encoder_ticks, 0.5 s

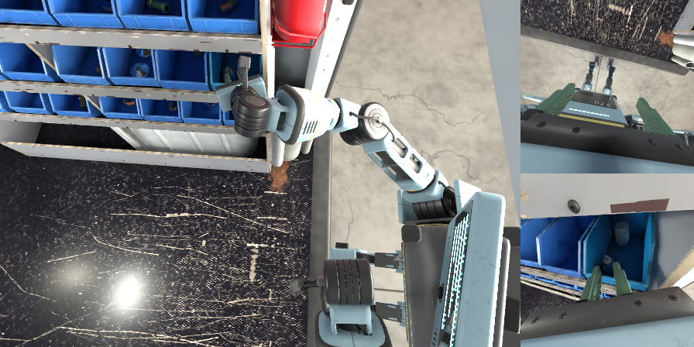R joints 147 32 -102 51 -133 99 -113, 644 -505 807, 34 -80 -49, -92 -39 1, 22. L joints 149 2 -75 71 132 -115 85, 356 -30 752, -16 0 -99, 0 -100 0, 110. Torso joints 441. Camera 510 -45 1448, 6 -30 -95, -100 -9 -4
3718,2413,892,2624,530,3170,768,22,3740,2075,1190,2858,3549,739,3011,110,441

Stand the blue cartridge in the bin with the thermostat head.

3748,2401,898,2645,539,3216,765,22,3740,2076,1191,2859,3549,740,3012,110,441
